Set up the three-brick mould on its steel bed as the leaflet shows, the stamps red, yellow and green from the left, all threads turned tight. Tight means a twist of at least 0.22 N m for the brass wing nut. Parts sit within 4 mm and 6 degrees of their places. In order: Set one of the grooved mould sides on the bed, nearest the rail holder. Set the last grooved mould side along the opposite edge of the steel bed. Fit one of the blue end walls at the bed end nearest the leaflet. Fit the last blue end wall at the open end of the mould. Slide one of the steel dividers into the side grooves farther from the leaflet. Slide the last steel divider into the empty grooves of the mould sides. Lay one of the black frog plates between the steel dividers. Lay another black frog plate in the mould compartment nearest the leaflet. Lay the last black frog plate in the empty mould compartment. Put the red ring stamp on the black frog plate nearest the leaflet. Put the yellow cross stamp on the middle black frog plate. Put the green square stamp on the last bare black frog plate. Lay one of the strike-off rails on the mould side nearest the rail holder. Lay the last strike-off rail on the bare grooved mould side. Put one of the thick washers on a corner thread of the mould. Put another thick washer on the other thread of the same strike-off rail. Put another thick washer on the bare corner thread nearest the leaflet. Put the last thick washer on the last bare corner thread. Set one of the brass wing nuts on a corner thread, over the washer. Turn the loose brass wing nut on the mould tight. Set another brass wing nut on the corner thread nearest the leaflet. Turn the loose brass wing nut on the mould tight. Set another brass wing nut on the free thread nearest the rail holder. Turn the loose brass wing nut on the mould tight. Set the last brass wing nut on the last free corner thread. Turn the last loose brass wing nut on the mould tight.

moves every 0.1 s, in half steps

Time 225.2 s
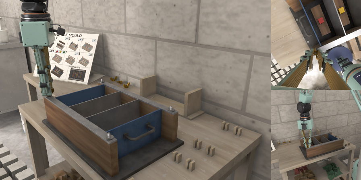C520 R418573457500600500505500400017e395384407

R501500501500548500500
R501500501500522500500
hold
hold
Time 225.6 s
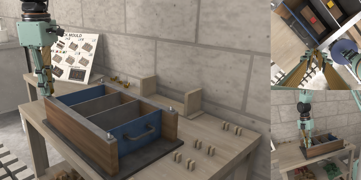C520 R418573457499600500485500401017e396384407

R500500500500504500517
hold
hold
hold
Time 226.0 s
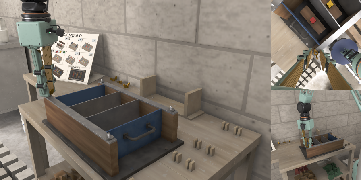C520 R418573457499600500484500401033e396384407

hold
hold
R500498500
R500486500
R503470503501498499500
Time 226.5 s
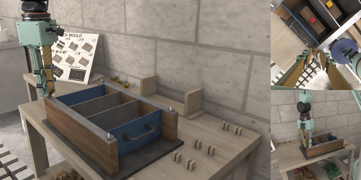C520 R418572457499600500483499401034e395384406

R510446513501494499500
R521430527501488499500
R541440556500480497500
R557466578500474497500
